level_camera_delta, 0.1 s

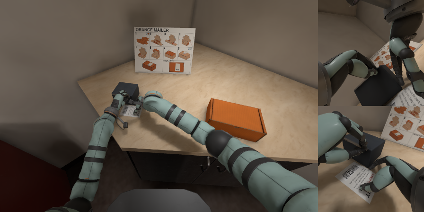R -130 514 443, -54 84 -5, 1 6 100, 76, tips 13 8 105, 18 71 105, 3 123 91. L -170 453 472, 23 50 83, -13 86 -49, 0, tips 14 -33 105, 17 -43 104, 4 -45 103. Base. Head 0 45. Camera 533, 0 75 67, 100 0 0

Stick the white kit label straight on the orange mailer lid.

R500495496500500500500t500500500i500500500m500499501 L501499499500500500500t506459471i499520488m500508496 B500500500
